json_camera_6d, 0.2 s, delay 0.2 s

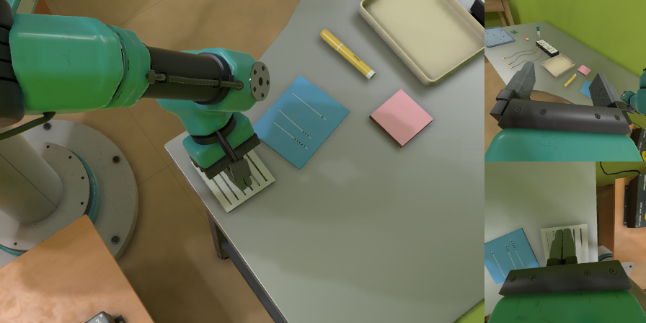R -5 24 932, 35 70 63, -79 58 -21, 0. L -37 -404 826, 97 23 5, -21 93 -30, 94. Camera 935, -1 -35 -94
{"right": {"position": [-0.005, 0.024, 0.932], "rotation": [0.508, 0.425, -0.750, -0.789, 0.578, -0.207], "gripper": 0.000}, "left": {"position": [-0.037, -0.404, 0.826], "rotation": [0.115, -0.286, -0.951, -0.205, 0.930, -0.304], "gripper": 0.094}}

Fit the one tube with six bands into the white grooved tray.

{"right": {"position": [-0.026, 0.048, 0.944], "rotation": [0.479, 0.442, -0.759, -0.815, 0.544, -0.198], "gripper": 0.000}, "left": {"position": [-0.036, -0.403, 0.826], "rotation": [0.115, -0.286, -0.951, -0.204, 0.930, -0.304], "gripper": 0.094}}
